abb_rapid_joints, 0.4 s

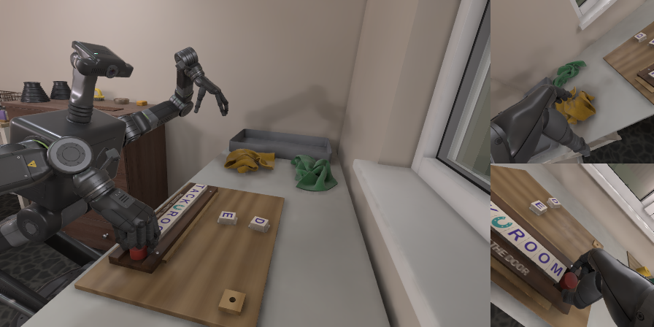R joints 146 78 -112 132 78 -72 51, 467 -284 45, 0 1 -100, 100 9 0, 24, tips 15 20 124, 16 73 125, 6 44 73, -10 40 65, -21 39 59. L joints 140 69 -66 114 96 -108 46, 426 317 243, 0 0 -100, -100 0 0, 96, tips 15 12 123, 21 -106 124, 4 -106 125, -13 -107 122, -28 -104 102. Torso joints 98. Base. Camera 757 -692 412, -16 93 -34, 98 19 6
T_ROB_R: MoveAbsJ [146.4,78.1,-111.9,132.2,78.0,-71.9,51.5], vmax, fine, tool0;
T_ROB_R: g_MoveTo 23.7;
T_ROB_R: Set_thumb [15.3,19.6,123.9];
T_ROB_R: Set_index [15.6,72.9,124.8];
T_ROB_R: Set_middle [6.1,43.7,73.3];
T_ROB_R: Set_ring [-9.6,39.8,65.3];
T_ROB_R: Set_little [-21.1,38.8,58.8];
T_ROB_L: MoveAbsJ [140.4,68.8,-66.5,113.7,96.4,-108.4,45.6], vmax, fine, tool0;
T_ROB_L: g_MoveTo 96.0;
T_ROB_L: Set_thumb [15.1,12.0,123.1];
T_ROB_L: Set_index [21.1,-105.7,124.2];
T_ROB_L: Set_middle [4.0,-106.2,125.3];
T_ROB_L: Set_ring [-12.5,-106.9,121.5];
T_ROB_L: Set_little [-28.1,-104.4,102.2];
Set_torso [97.9];
Set_base [0.0,0.0,0.0];

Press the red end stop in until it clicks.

T_ROB_R: MoveAbsJ [147.1,77.9,-110.9,131.6,79.6,-73.1,50.8], vmax, fine, tool0;
T_ROB_R: g_MoveTo 34.0;
T_ROB_R: Set_thumb [14.8,11.5,124.8];
T_ROB_R: Set_index [15.2,82.4,125.6];
T_ROB_R: Set_middle [6.1,43.7,73.6];
T_ROB_R: Set_ring [-9.6,39.8,65.8];
T_ROB_R: Set_little [-21.0,38.8,58.8];
T_ROB_L: MoveAbsJ [140.5,68.8,-66.4,113.7,96.5,-108.4,45.6], vmax, fine, tool0;
Set_base [-0.1,0.0,0.0];
